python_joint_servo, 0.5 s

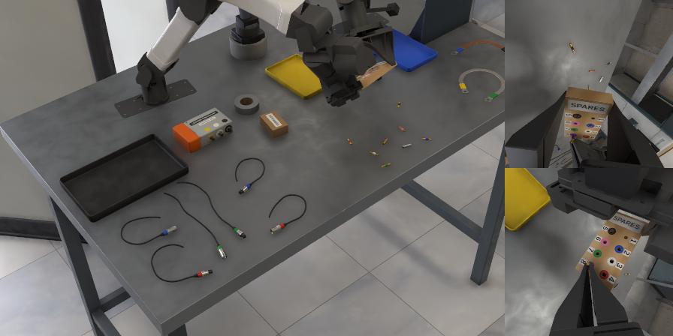R joints 30 37 67 62 56 58, 393 37 122, -11 59 -80, 44 75 50, 4. L joints 41 -4 119 31 111 -50, 384 142 117, 62 -6 -78, 78 12 61, 60. Camera 1424 -741 1012, -66 34 -67, 49 87 -5
right.servo_j([0.519, 0.649, 1.161, 1.086, 0.971, 1.015])
right.gripper.move(0.004)
left.servo_j([0.711, -0.061, 2.074, 0.548, 1.935, -0.870])
left.gripper.move(0.060)

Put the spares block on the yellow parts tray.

right.servo_j([0.519, 0.664, 1.151, 1.085, 0.966, 1.015])
right.gripper.move(0.000)
left.servo_j([0.711, -0.061, 2.074, 0.551, 1.938, -0.870])
left.gripper.move(0.055)
